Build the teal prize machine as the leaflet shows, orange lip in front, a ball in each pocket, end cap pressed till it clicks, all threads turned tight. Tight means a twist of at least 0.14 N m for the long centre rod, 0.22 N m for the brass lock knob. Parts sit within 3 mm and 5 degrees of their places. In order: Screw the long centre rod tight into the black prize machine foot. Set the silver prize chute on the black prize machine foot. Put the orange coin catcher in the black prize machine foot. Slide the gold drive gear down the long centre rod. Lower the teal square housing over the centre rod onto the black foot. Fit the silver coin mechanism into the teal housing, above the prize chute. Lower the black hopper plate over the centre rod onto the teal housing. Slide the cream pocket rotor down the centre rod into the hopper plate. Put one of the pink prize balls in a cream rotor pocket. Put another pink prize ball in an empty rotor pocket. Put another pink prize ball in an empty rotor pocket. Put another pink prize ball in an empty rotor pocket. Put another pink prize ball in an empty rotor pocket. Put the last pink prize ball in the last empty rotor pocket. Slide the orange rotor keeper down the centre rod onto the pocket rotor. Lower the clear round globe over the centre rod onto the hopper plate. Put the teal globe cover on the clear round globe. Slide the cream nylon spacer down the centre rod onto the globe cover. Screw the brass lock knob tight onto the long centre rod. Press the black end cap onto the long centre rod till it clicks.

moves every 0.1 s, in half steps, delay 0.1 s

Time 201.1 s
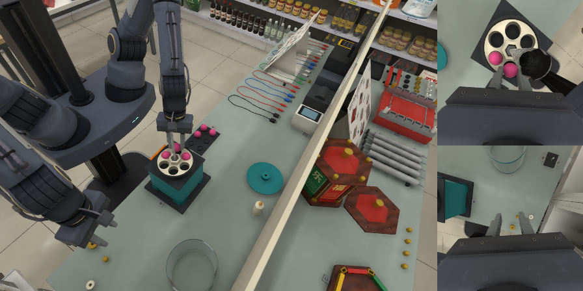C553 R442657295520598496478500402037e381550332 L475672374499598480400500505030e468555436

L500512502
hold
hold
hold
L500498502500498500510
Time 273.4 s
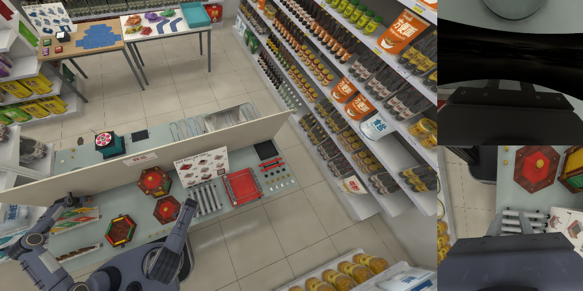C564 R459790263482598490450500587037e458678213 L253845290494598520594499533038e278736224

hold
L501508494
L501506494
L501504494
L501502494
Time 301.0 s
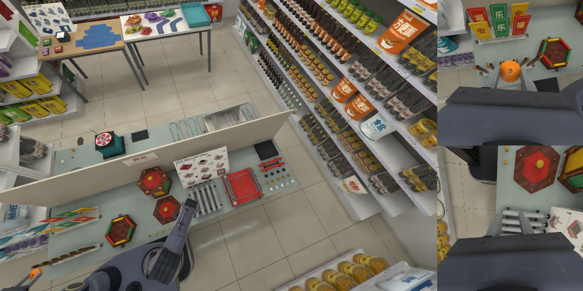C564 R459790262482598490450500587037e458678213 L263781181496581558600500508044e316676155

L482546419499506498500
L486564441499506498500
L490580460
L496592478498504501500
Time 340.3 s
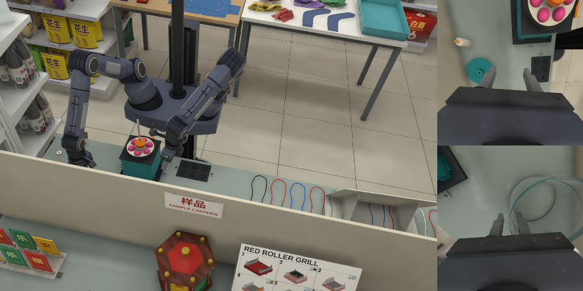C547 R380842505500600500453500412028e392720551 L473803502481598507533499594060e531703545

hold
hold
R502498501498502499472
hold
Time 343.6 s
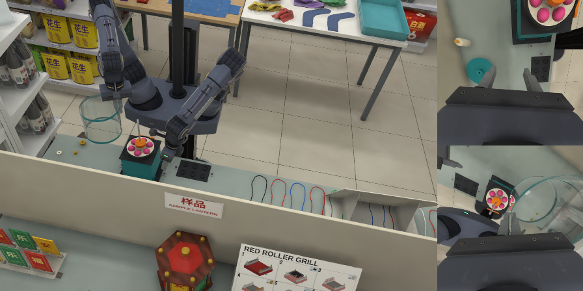C547 R430755528499600500405500469003e404688602 L473803502481598507533499594060e530703545

R591464542500522500500
R589468541500520500500
R584476541500518500500
R563498532500514500500
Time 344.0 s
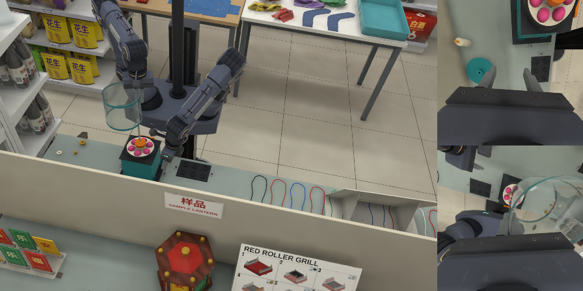C547 R449748537500600500401500484003e408688603 L473803502481598507533499594060e530703545

R541522520500512500500
R518552508
R505576504500502500500
R498590504e515498491
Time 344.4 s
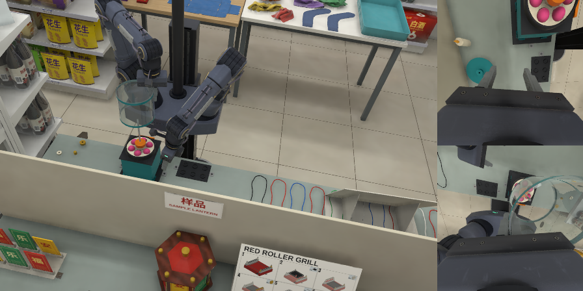C547 R457756540500600501400500491003e410687601 L473803502481598507533499594060e530703545

R497590503
R499584502
R499576502
R499568502
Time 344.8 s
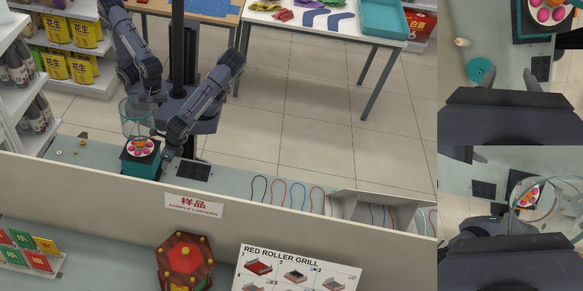C547 R457775540500600501400501491003e414687598 L473803502481598507533499594060e530703545

R498564504
R498556504
R499550502
R499544502
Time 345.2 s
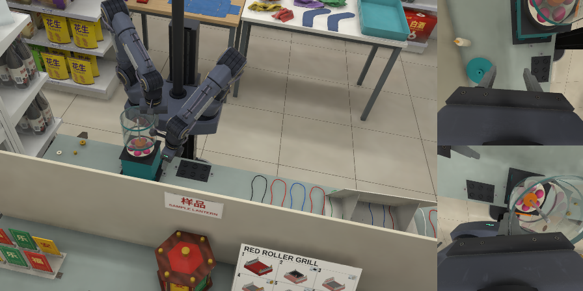C547 R457789540500600501400501491003e418688592 L473803502481598507533499594060e530703545

R499534502
R499516502
hold
hold
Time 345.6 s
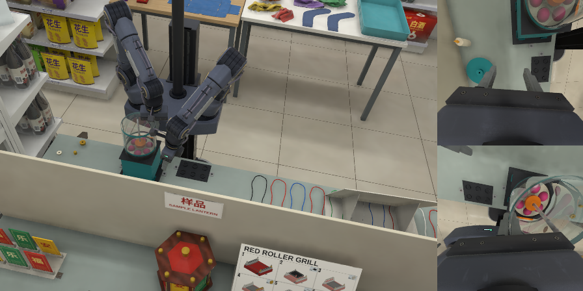C547 R457796540500600501400500492003e420689590 L473803502481598507533499594060e530703545

R499498502499500502500
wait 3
R498502504499500502500
R498508504
R498512504
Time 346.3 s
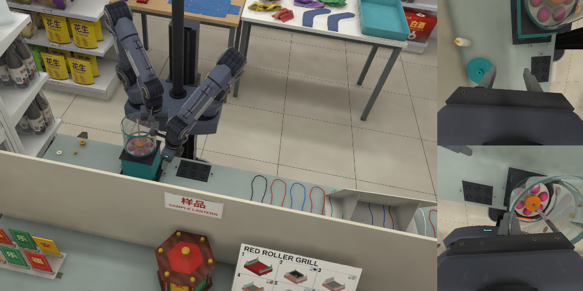C547 R457796540500600500400500491003e421689589 L473803502481598507533499594060e530703545

R499516502
R499518502
R498516504
hold
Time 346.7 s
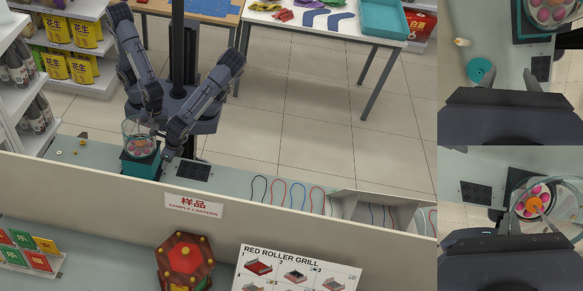C547 R457800540500600500400500492003e423689587 L473803502481598507533499594060e530703545

R499500502
hold
hold
R499504502
R499512502
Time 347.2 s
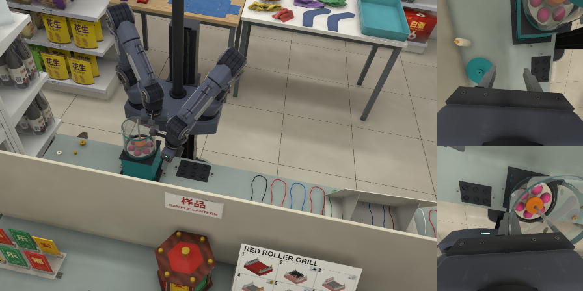C547 R457801540500600500400500491003e423690587 L473803502481598507533499594060e530703545

R499514502
R501512503
hold
R499500502
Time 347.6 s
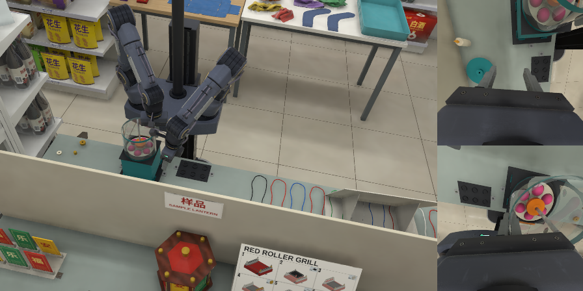C547 R457804540500600500400500492003e424690585 L473803502481598507533499594060e530703545

hold
hold
R499500502498500499517
hold
R499500502
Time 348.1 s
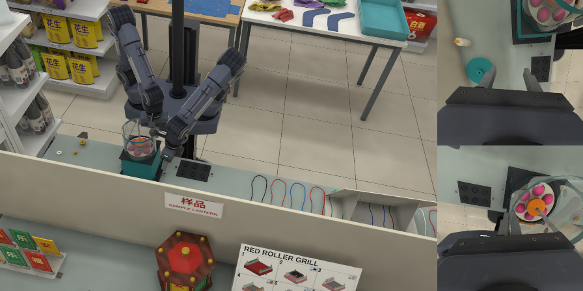C547 R457804540500600500400500492003e424690585 L473803502481598507533499594060e530703545

hold
hold
hold
hold
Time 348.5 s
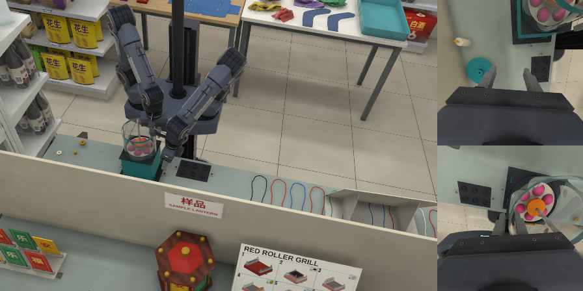C547 R457805540500600500400500491020e424690585 L473803502481598507533499594060e530703545

hold
R499478502 L503512484498496499494
R499454502 L504528465497492497500
R499440502 L509546445499486493500
R501432503 L512558429498482490500
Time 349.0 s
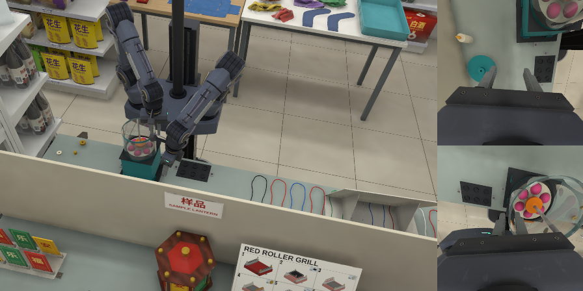C547 R456797540500600499400500491020e420689590 L474809495483598506528499596055e528707539

R499424502499500502500 L513564421496482489500
R496418498497498501500 L513562421495482491500
R488420488496498500500 L515564421496482489500
R474430475494498499500 L515566421496482489500
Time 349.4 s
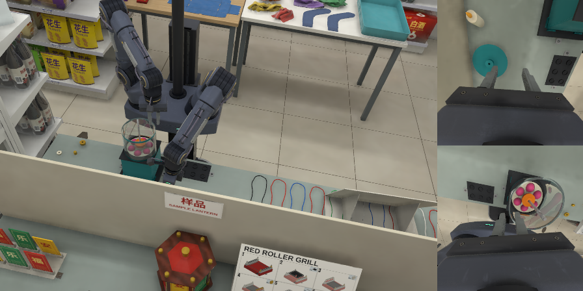C547 R455780539500600497400500490020e413687598 L477823477490600502514499599054e520719528

R453450458494498499500 L512566422498480490500
R436466441494496499500 L512568429498480490500
R426480430494496499500 L510572443498482490500
R422488429493496501500 L507572464497486492500
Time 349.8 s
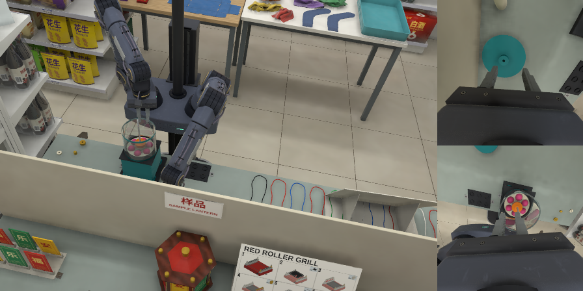C547 R443771527501600493401500488020e409688598 L480838462498600501501499600054e512735518

R424494430491498500500 L503558484498492495500
R426496430492498499500e505506469 L502542496499496497500
R426498430494496499500 L502520501
R423498427491496500500 L501506503
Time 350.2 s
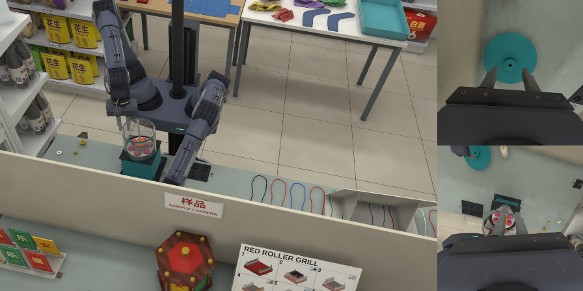C547 R426771511502599488401500486020e409689591 L480848460500600500496500600054e510743516

R426500430491498500500
R424500430492498499500
R428500431492496499500
R431500437494496499500
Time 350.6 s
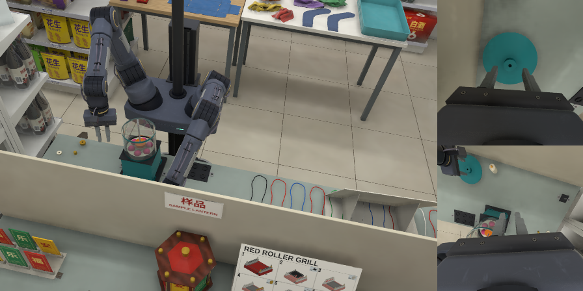C547 R410771495503598483401500483020e407693581 L480848460500600500496500600054e510743516

R448498453496498500500
R468498468496498500500
R485498485
R495498498
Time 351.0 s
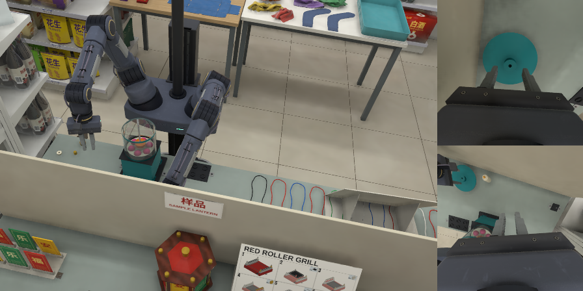C547 R402771487504598480402500482020e406696575 L480848460500600500496500600054e510743516

hold
hold
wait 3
L504514502
L504530502
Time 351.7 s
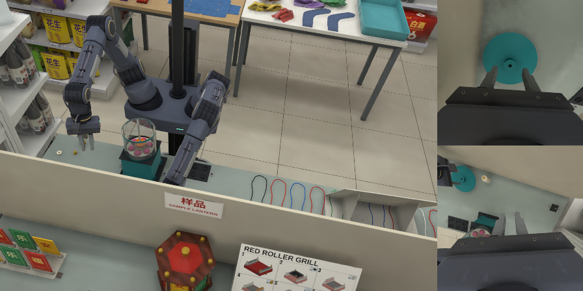C547 R402771487504598480402500482020e406696575 L480849460500600500496500600054e510743515

L504538502
L501536503
L501530503
L501522503
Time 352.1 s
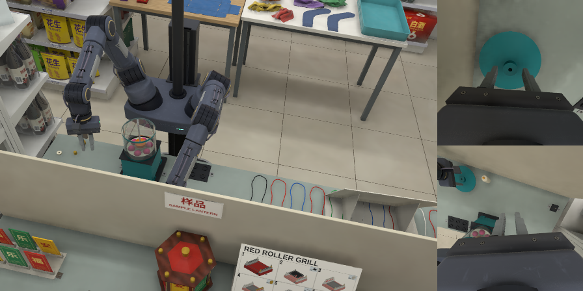C547 R402771487504598480402500482020e406696575 L481857460500600500496500600054e509749514

L502510501
hold
hold
L501500503500500500460
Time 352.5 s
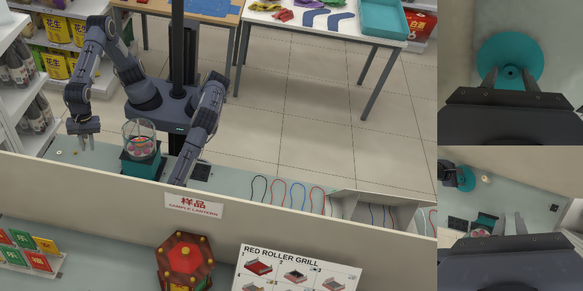C547 R402771487504598480402500482020e406696575 L481859460500600500496500600054e509750514

L501500503500500500460
L501498503500500500460
hold
L499498502500500500460
L499498502500500500463
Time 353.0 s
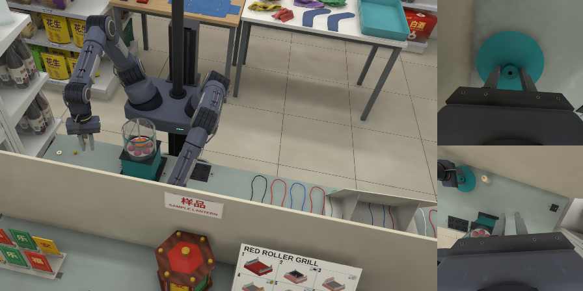C547 R402771487504598480402500482020e406696575 L481859460500600500496500600031e509750514

hold
hold
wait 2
L501476503
L503450503
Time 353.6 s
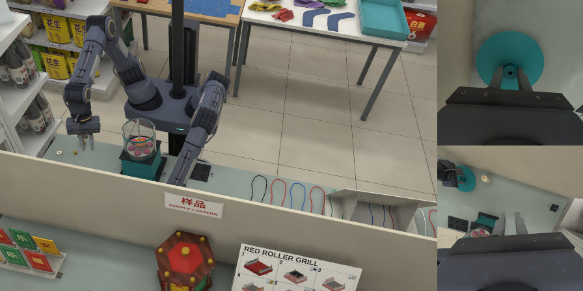C547 R402771487504598480402500482020e406696575 L481858460500600500496500600031e509749514

L505430513
L507422529e508428526
L515420550
L522422569500500500500
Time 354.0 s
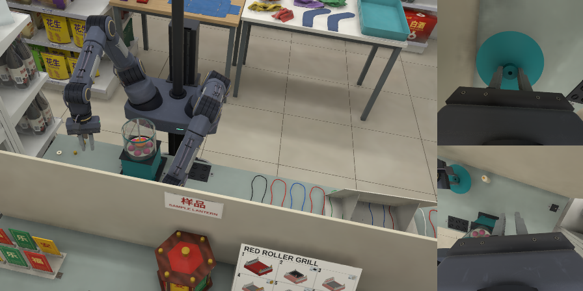C547 R402771487504598480402500482020e406696575 L482842466500600500496500600031e512733520

L526424579
L528424585
L528426586
L528428586
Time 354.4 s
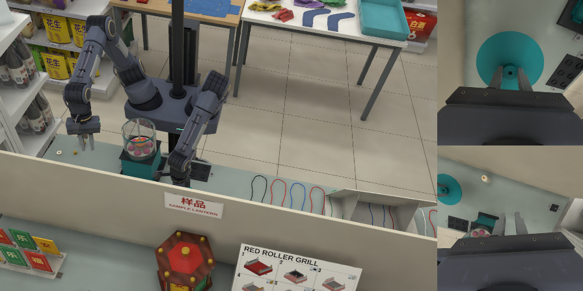C547 R402771487504598480402500482020e406696575 L488826483500600499496501600031e519714532

L524428585
L520426583
L513422584500498500500
L505422583500494500500
